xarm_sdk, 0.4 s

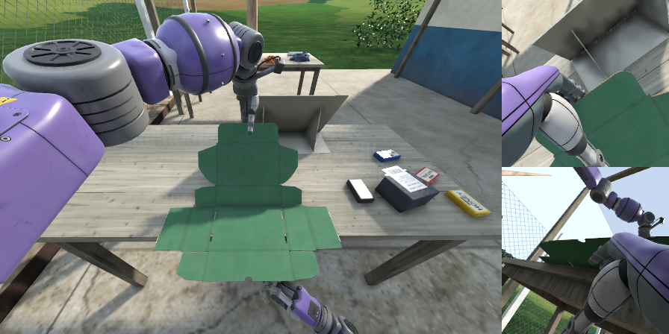R 291 -59 682, 49 82 -30, 16 26 95, 72, tips 15 -12 123, 15 106 123, 6 44 74, -10 40 66. L 664 0 1022, -26 1 -97, -96 3 26, 96, tips 15 12 123, 21 -104 125, 4 -106 126, -12 -106 121. Base. Head 0 43. Camera 178 0 1292, 73 0 -68, 0 -100 0
right.set_servo_cartesian([291.3, -59.5, 681.6, 107.7, 0.0, 149.3])
right.set_gripper_position(640)
right.move_thumb(15.1, -12.3, 123.0)
right.move_index(15.5, 106.1, 123.5)
right.move_middle(6.1, 43.8, 74.4)
right.move_ring(-10.1, 40.3, 66.3)
left.set_servo_cartesian([663.9, 0.0, 1022.1, 164.9, 0.0, -91.8])
left.set_gripper_position(850)
left.move_thumb(15.3, 12.1, 123.1)
left.move_index(21.2, -104.2, 124.7)
left.move_middle(3.6, -106.2, 125.7)
left.move_ring(-12.3, -106.3, 121.3)
base.move(0.0, 0.0, 0.0)
head.move(-0.1, 43.0)

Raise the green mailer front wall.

right.set_servo_cartesian([291.8, -49.6, 684.0, 108.3, -0.2, 148.3])
right.set_gripper_position(642)
right.move_thumb(14.9, -12.0, 123.1)
right.move_index(15.5, 106.2, 124.0)
right.move_middle(6.2, 43.7, 74.9)
right.move_ring(-10.1, 40.3, 66.2)
left.set_servo_cartesian([653.3, 1.7, 1059.9, 172.5, 0.4, -95.3])
left.move_thumb(15.5, 12.1, 123.6)
left.move_index(21.2, -106.0, 124.8)
left.move_middle(3.6, -106.4, 125.6)
left.move_ring(-12.2, -106.6, 121.2)
base.move(0.1, 0.0, 0.0)
